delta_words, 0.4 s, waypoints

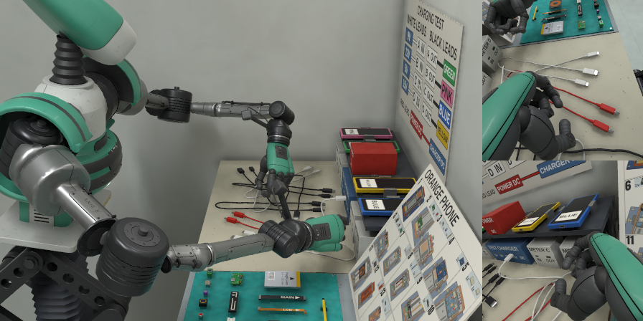R 173 633 1199, 6 51 86, 99 -15 2, 6, tips 17 31 106, 18 62 108, 6 43 74, -10 40 66, -21 39 60. L 39 647 1414, -39 92 -4, -28 -8 96, 9, tips 18 -30 106, 18 -64 107, 7 -43 74, -10 -40 66, -21 -39 59. Base. Camera 714, -1 36 93, 100 2 0

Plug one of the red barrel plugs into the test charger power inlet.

R right 0 tipaway 0 open 1t500500500i500500500m500500500r500500500l500500500 L left 28 down 38 near 7 cw 31 open 1t500500500i500500500m500501500r500500500l499500500 B500500500
